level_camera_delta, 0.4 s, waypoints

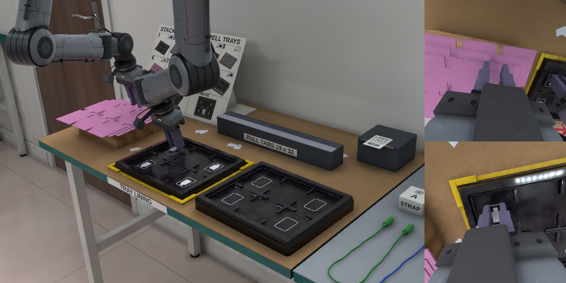R -155 708 1510, 20 96 19, 71 -1 -71, 19. L -285 631 1682, 14 98 15, 71 0 -70, 24. Base. Camera 732, -3 42 90, 100 7 0

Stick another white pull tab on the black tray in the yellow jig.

R501506499500499500506 L500500500
